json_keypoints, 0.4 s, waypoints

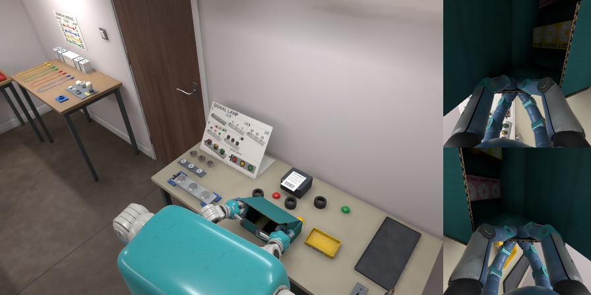R 443 -69 119, 88 4 -47, 33 -76 56, 4, tips 0 -9 121, 9 0 120, 0 9 120, -9 0 121. L 475 141 123, 85 -28 -46, -51 -64 -57, 3, tips 0 8 122, 8 0 121, 0 -8 121, -9 0 122. Base. Camera -286 -325 1237, 61 46 -65, 55 -83 -7
{"right": {"points": [337.1, -74.5, 175.1, 439.1, -60.2, 112.4, 447.2, -78.8, 126.0], "thumb": [0.0, -9.2, 120.6], "index": [8.7, 0.0, 120.0], "middle": [0.0, 8.7, 119.9], "ring": [-9.3, 0.0, 120.8]}, "left": {"points": [373.4, 173.7, 177.2, 469.0, 133.2, 116.0, 481.0, 148.1, 129.2], "thumb": [0.0, 8.5, 121.6], "index": [8.3, 0.0, 120.7], "middle": [0.0, -8.2, 121.1], "ring": [-8.8, 0.0, 121.8]}, "base": [0.0, 0.0, 0.000]}

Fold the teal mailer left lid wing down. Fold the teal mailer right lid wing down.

{"right": {"points": [332.5, -75.0, 161.0, 433.5, -57.9, 96.8, 443.5, -79.7, 113.3], "thumb": [0.0, -12.7, 121.0], "index": [11.3, 0.0, 120.2], "middle": [0.0, 11.2, 119.9], "ring": [-12.4, 0.0, 120.6]}, "left": {"points": [370.1, 174.1, 164.8, 463.5, 131.4, 101.1, 478.6, 149.6, 117.5], "thumb": [0.0, 11.9, 122.0], "index": [11.8, 0.0, 121.0], "middle": [0.0, -11.6, 121.2], "ring": [-12.1, 0.0, 122.0]}, "base": [-0.1, 0.0, 0.000]}
